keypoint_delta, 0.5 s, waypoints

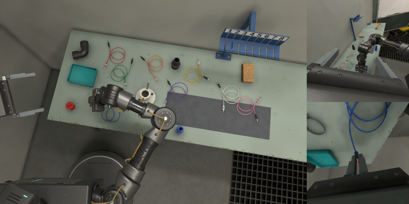R -319 1178 265, -54 84 1, 4 4 -100, 8. L -393 748 206, 89 36 30, 16 37 -92, 110. Base. Camera 1251, 0 97 23, 100 0 0

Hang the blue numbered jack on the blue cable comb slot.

R555326458461431576447437596 L501500499501500501501499501 B500500500
